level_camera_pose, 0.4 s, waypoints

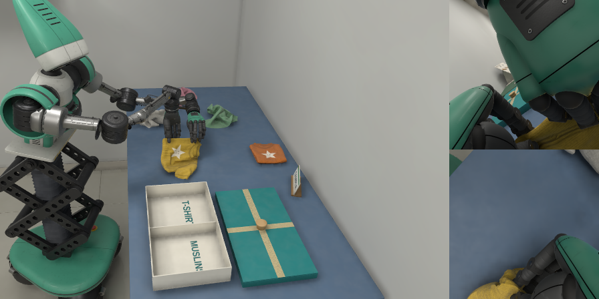R -188 904 1530, 10 82 -56, -15 57 81, 2, tips 14 32 125, 22 50 125, 3 49 126, -13 48 122, -28 49 109. L -80 905 1546, 11 82 -56, -17 57 80, 1, tips 16 -35 125, 22 -52 126, 8 -51 126, -13 -47 122, -27 -49 109. Base. Camera 990, 4 52 85, 100 -7 0
R453726633510582444485557581002t500500500i500500500m500500500r500500500l500500500 L480726636511582444483557580001t500500500i500500500m500500500r500500500l500500500 B500500500

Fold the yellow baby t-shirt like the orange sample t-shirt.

R452732638511582444485557581000t507546476i497476487m503486492r500499500 L479732643511582444483557580000t505457476i496527486m497514492l499500500
